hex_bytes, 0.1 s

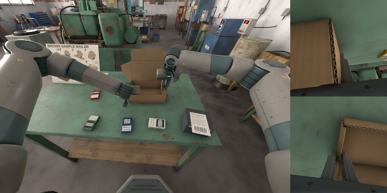R 134 430 539, 1 96 27, -100 1 0, 15. L -101 458 568, 0 60 80, -100 0 0, 9. Base. Head 1 43. Camera 483, 0 69 73, 100 0 0

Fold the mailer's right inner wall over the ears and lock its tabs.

7DE7FE82D80171F809E1B800800800800800800FFF800800800800800
